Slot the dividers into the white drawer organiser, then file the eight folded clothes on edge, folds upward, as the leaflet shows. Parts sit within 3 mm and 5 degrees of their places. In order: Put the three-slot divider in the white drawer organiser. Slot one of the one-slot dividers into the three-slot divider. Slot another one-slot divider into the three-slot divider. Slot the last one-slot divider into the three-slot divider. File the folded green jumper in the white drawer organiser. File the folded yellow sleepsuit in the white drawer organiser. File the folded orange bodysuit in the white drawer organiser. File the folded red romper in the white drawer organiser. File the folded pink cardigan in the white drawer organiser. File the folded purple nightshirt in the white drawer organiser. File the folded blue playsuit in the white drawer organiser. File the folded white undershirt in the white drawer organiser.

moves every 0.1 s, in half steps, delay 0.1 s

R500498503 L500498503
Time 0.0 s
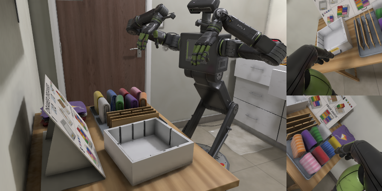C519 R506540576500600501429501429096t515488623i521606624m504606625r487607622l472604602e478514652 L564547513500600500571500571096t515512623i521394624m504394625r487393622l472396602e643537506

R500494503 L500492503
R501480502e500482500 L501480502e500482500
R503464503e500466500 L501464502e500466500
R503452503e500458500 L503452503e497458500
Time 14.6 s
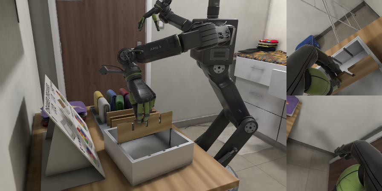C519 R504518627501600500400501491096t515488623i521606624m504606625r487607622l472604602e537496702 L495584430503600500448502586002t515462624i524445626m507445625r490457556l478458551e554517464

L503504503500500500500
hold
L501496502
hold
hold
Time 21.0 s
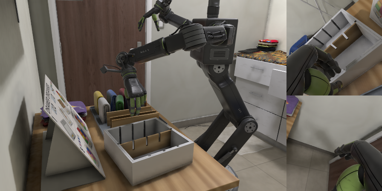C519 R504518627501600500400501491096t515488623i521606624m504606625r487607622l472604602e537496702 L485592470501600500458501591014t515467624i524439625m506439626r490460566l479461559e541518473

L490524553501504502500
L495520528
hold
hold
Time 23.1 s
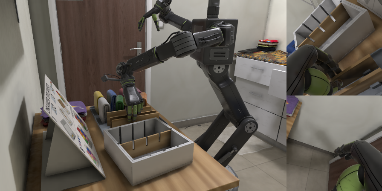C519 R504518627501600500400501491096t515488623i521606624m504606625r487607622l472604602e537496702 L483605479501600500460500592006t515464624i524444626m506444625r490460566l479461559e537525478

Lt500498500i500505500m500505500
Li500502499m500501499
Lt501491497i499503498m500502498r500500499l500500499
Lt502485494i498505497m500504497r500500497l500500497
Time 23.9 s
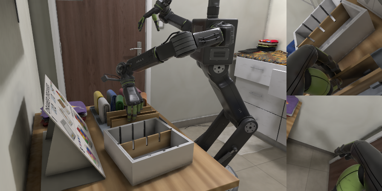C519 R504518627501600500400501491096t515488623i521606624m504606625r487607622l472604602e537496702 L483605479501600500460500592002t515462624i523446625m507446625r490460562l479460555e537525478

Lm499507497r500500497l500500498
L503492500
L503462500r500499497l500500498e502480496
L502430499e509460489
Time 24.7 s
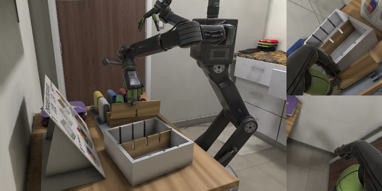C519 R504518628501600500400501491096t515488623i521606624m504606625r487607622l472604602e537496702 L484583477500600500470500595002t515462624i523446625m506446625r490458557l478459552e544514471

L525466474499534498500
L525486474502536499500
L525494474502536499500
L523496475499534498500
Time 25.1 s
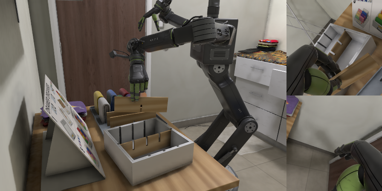C519 R504518627501600500400501491096t515488623i521606624m504606625r487607622l472604602e537496702 L490579470501600500496500600002t515462624i523446625m506446625r490458556l478459551e555512464

L523496475500534500500
L526496475500536500500
L526496475500536500500
L523494475500534500500
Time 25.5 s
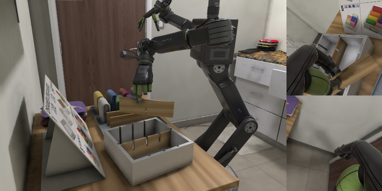C519 R505518627501600500400501491096t515488623i521606624m504606625r487607622l472604602e537496702 L495578465501600499523500597002t515462624i523446625m506446625r490458556l478459551e568513458

L523494475500534500500
L523496475500536500500
L526496475499536498500
L526494475499534498500
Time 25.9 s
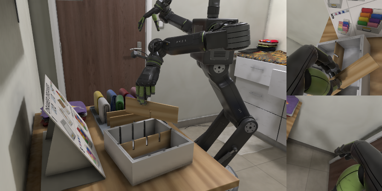C519 R504518627501600500400501491096t515488623i521606624m504606625r487607622l472604602e537496702 L500578458502600499548500588002t515462624i523446625m506446625r490458556l478459551e582516455

L523494475500534500500
L523496475500534500500
L525496476500536500500
L525496476500536500500
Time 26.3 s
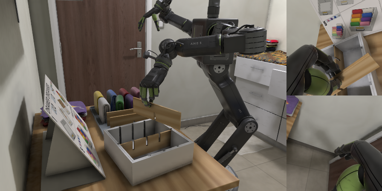C519 R505518627501600500400501491096t515488623i521606624m504606625r487607622l472604602e537496702 L504578452502600498570500572002t515462624i523446625m506446625r490458556l478459551e596520454

L523498475500532500500
L522502479500528500500e541520507
L517510483500524500500
L512516490500518500500
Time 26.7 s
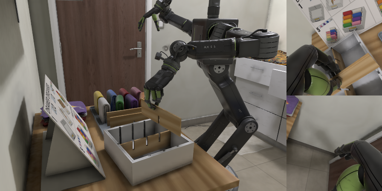C519 R505518627501600500400501491096t515488623i521606624m504606625r487607622l472604602e537496701 L509579447502600498584500555002t515462624i523446625m506446625r490458556l478459551e605524455

L507512496
hold
hold
L503496503
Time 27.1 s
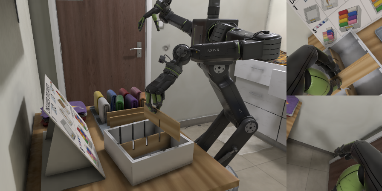C519 R504518627501600500400501491096t515488623i521606624m504606625r487607622l472604602e537496701 L509581446502600498586500552002t515462624i523446625m506446625r490458556l478459551e606524455

Lt501486495i499507498m499508496r500499499l500499499
hold
hold
L503498503
hold
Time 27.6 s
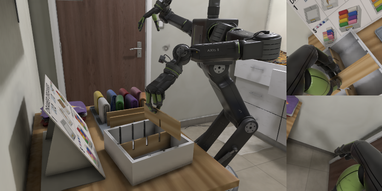C519 R504518627501600500400501491096t515488623i521606624m504606625r487607622l472604602e537496701 L509581447502600498586500552002t515462624i524446626m506446625r490457556l478458550e606524455

hold
L503496503
hold
L503496503498502501500
L501500502497502503500
L501502502498500504500
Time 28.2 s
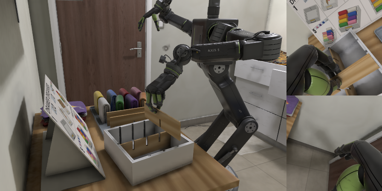C519 R504518627501600500400501491096t515488623i521606624m504606625r487607622l472604602e537496701 L509581447501600497586501551002t515462624i524446626m506446625r490457556l478458550e606524455

L504502502498500504500
L504500502498502504500
L501500502497502505500
L501502502
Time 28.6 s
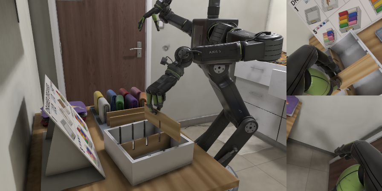C519 R505518627501600500400501491096t515488623i521606624m504606625r487607622l472604602e537496701 L510582446498600495586505550002t515462624i524446626m506446625r490457556l478458550e608525455

L504502502498500504500
L504502502497500505500
L504504502
L501506502497500503500
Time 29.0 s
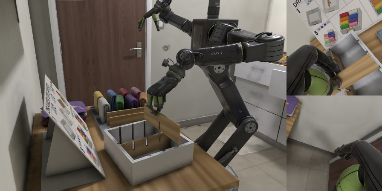C519 R505518627501600500400501491096t515488623i521606624m504606625r487607622l472604602e537496701 L510584446495600494586508550002t515462624i524446626m506446625r490457556l478458550e609525456

L501508502498500501500
L501506502
hold
hold
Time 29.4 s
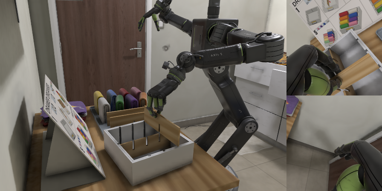C519 R504518627501600500400501491096t515488623i521606624m504606625r487607622l472604602e537496701 L510586446494600493586508550002t515462624i524446626m506446625r490457556l478458550e609525455

hold
L503500503
L503504503
L501508504
L500508503
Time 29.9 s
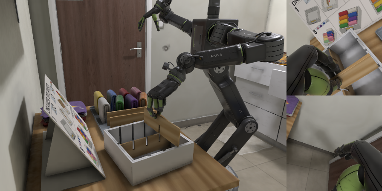C519 R505518627501600500400501491096t515488623i521606624m504606625r487607622l472604602e537496701 L510587446494600493586508550002t515462624i524446626m506446625r490457556l478458550e609525455

L501508502
L501508502
L503508503
L503508503
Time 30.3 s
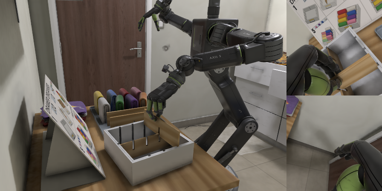C519 R504518627501600500400501491096t515488623i521606624m504606625r487607622l472604602e537496701 L510589446494600493586509550002t515462624i524446626m506446625r490457556l478458550e608525455

L501508502
L501508502
L501506504
L500506503
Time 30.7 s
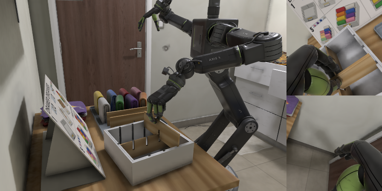C519 R504518627501600500400501491096t515488623i521606624m504606625r487607622l472604602e537496701 L510592446494600493586508550002t515462624i524446626m506446625r490457556l478458550e607524455

L501508502
L501508502
L503508503
L503508503
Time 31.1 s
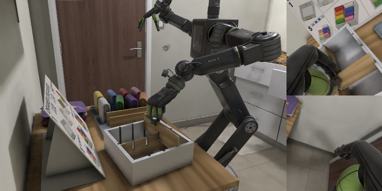C519 R504518627501600500400501491096t515488623i521606624m504606625r487607622l472604602e537496701 L509594446494600493586509550002t515462624i524446626m506446625r490457556l478458550e606524455

L501508502
L501508502
L503508503
L503508503
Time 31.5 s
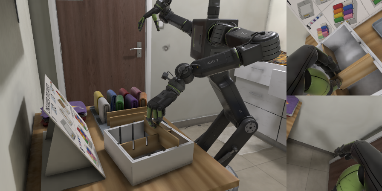C519 R504518627501600500400501491096t515488623i521606624m504606625r487607622l472604602e537496701 L509597446494600493586509550002t515462624i524446626m506446625r490457556l478458550e605524455

L503508503
L503508503
L503508503
L504508502
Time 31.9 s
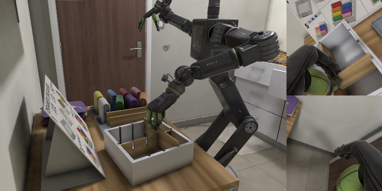C519 R504518627501600500400501491096t515488623i521606624m504606625r487607622l472604602e537496701 L509599446494600493586509550002t515462624i524446626m506446625r490457556l478458550e604523454

L504508502
L503508503
L503508503t501487495i498508496
L503508503
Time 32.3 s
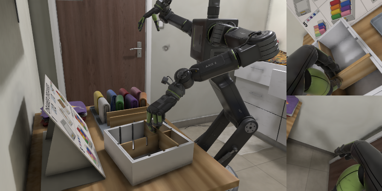C519 R504518627501600500400501491096t515488623i521606624m504606625r487607622l472604602e537496701 L509602446494600493586509550002t515462624i524446626m506446625r490457556l478458550e603523454

L503508503
L503508503
L503506503
hold
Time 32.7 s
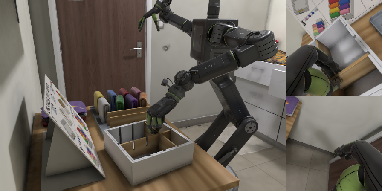C519 R504518627501600500400501491096t515488623i521606624m504606625r487607622l472604602e537496701 L509604446494600493586509550002t515462624i524446625m506446625r490457556l478458550e601523454

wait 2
Lt500494498i499504499m500504498
Lt500501500i500501500m500501500
Lt500502500i500498500m500498500
Lt500504500i500496500m500496500
hold
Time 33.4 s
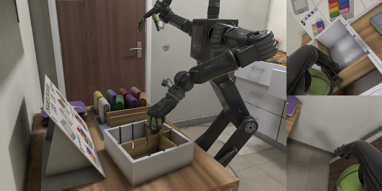C519 R504518627501600500400501491096t515488623i521606624m504606625r487607622l472604602e537496701 L509604446494600493586509550006t515464624i524443625m506443625r490457556l478458550e601523454

L501498502t500501500
Lt500501500i500498500m500498500r500502502l500501501
Lm500498500r500502506l501502505
L500478503500498500500r500501505l500502504
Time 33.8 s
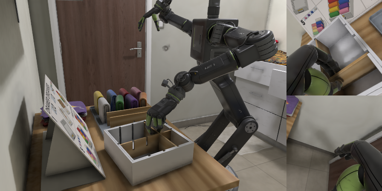C519 R504518627501600500400501491096t515488623i521606624m504606625r487607622l472604602e537496701 L509604446494600493586509550011t515466624i524440625m506440625r490459558l478459552e601523454

L498444504500496500500t500501501r500500503l501502506e518494500
L493426514501488502500r500500505
L485432526503476500500l501501504
L477452535502468499500r500500504
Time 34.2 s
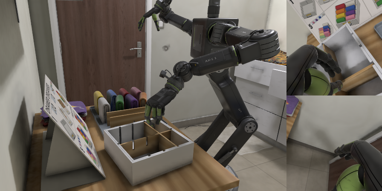C519 R505518627501600500400501491096t515488623i521606624m504606625r487607622l472604602e537495702 L508592449494600494581508559013t515467625i524440625m506439625r490460564l479461558e603522454

L474476538502464499500r500500502
L473492536502464499500
L475500535502464499500
L476502536502464499500
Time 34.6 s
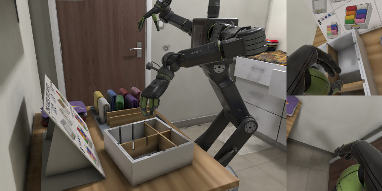C519 R504518627501600500400501491096t515488623i521606624m504606625r487607622l472604602e537495702 L502589457497600494562507578013t515467625i524440625m506439625r490460566l479461559e588519454

L476500536503464500500
L476498536501464502500
L476502536502464499500
L476502536502464499500
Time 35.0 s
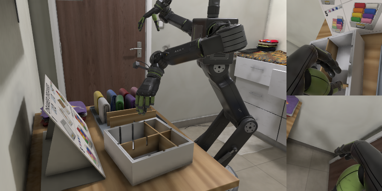C519 R505518627501600500400501491096t515488623i521606624m504606625r487607622l472604602e537495702 L496590464498600495538505593013t515467625i524440625m506439625r490460566l479461559e571517457

L476500536503464500500
L476500536503464500500
L476500536502464499500
L476502536502464499500
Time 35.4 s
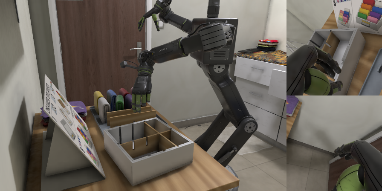C519 R504518627501600500400501491096t515488623i521606624m504606625r487607622l472604602e537495702 L490591472499600497511503599013t515467625i524440625m506439625r490460566l479461559e556517463

L475502535503464500500
L476502534503464500500
L477500535503464500500
L477502535503466500500
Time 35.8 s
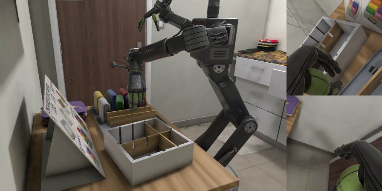C519 R504518627501600500400501491096t515488623i521606624m504606625r487607622l472604602e537495702 L485591480500600499483501598013t515467625i524440625m506439625r490460566l479461559e544520471

L478506532502468499500
L484512527500472500500
L487518522501480502500
L492518512501488502500
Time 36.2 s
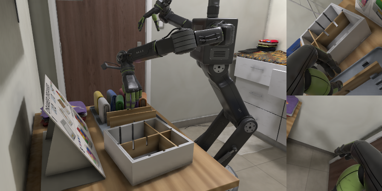C519 R504518627501600500400501491096t515488623i521606624m504606625r487607622l472604602e537495702 L480595487500600500463500593013t515467625i524440625m506439625r490460566l479461559e536523479

L498508504500494500500
hold
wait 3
L502498499
L500498497
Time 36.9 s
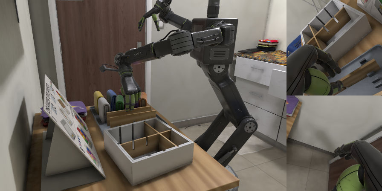C519 R504518627501600500400501491096t515488623i521606624m504606625r487607622l472604602e537495702 L480596487500600500460500592013t515467625i524440625m506439625r490460566l479461559e535524480

hold
hold
hold
L503520500
L503542497501500502500e495516507
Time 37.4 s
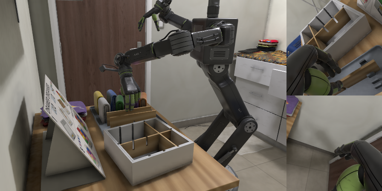C519 R504518627501600500400501491096t515488623i521606624m504606625r487607622l472604602e537495702 L479596487500600500460500592013t515467625i524440625m506439625r490460566l479461559e535525480

L503542497
L501530502
L501514502
hold
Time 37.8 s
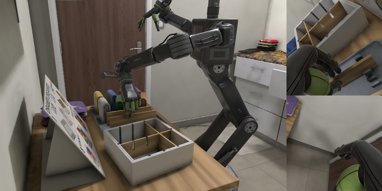C519 R504518627501600500400501491096t515488623i521606624m504606625r487607622l472604602e537496702 L479605486500600501460499592013t515467625i524440625m506439625r490460566l479461559e534528481

hold
L503498500t500494500i500505500m500505500
hold
Lt500494500i500505500m500505500
Lt500494500i500506500m500505500
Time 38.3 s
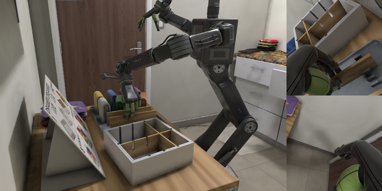C519 R504518627501600500400501491096t515488623i521606624m504606625r487607622l472604602e537495702 L479605486500600501460499592005t515463625i524443626m506443626r490460566l479461559e534528481

Lt501495498i499502499m500502499
Lt501489496i499505498m500504497r500500498l500499498
Lt502483493i498507496m500506496r500500497l501500497
Lm500507496l501500497
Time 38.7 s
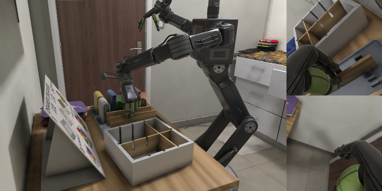C519 R504518627501600500400501491096t515488623i521606624m504606625r487607622l472604602e537496702 L480605486500600501460499592002t515461625i524444626m506444625r490460565l479461558e534528481

Lt502484494i498509497m499508497r500500497l501499497
Li498509497m499508496r500500497l501500497
Ll500500498
Lr500500497l500500498
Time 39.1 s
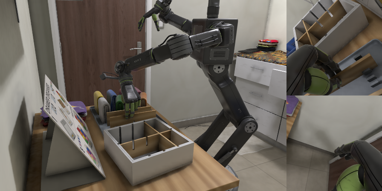C519 R504518627501600500400501491096t515488623i521606624m504606625r487607622l472604602e537496702 L479605486500600501460499592002t515461624i524444626m506444625r490460561l479461555e534528481

hold
L503492500
L503462500r500499498l500499498
L502430499500502500500
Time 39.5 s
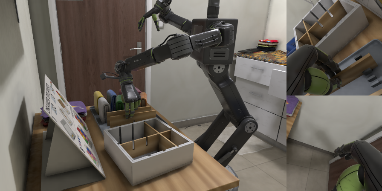C519 R504518627501600500400501491096t515488623i521606624m504606625r487607622l472604602e537496702 L480602486500600501460499592002t515461624i524445626m506445625r490460558l479460553e535527480

L503408495500506500500
Re500500500 L507404486500512500500r500499499l500499499e520450477
L510418475500522500500
L515440466499530498500
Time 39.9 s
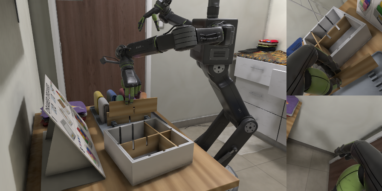C519 R505518628501600500400501491096t515488623i521606624m504606625r487607622l472604602e537495702 L481583483500600501470499595001t515461624i524445626m506445625r490458557l478459551e540517475

L517466462499534498500r499499499
L517486459499536498500
L517494459500536497500
L517496462500534500500
